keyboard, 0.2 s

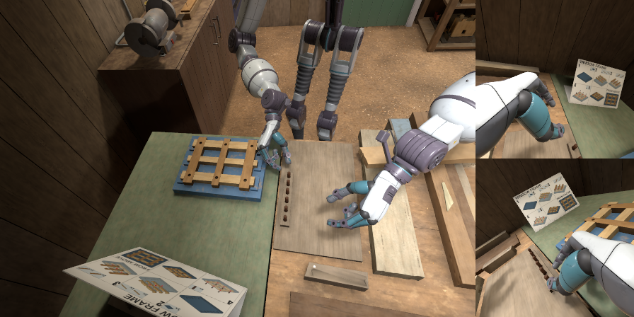R 62 816 579, 46 59 -67, -86 10 -51, 11, tips 21 36 153, 23 80 155, 8 54 93. L 171 671 307, -72 68 15, 19 -2 98, 28, tips 22 -24 153, 22 -92 155, 9 -55 93. Camera 892, -11 79 60, 99 13 0

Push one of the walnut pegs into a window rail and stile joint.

R> d2 f6 s4
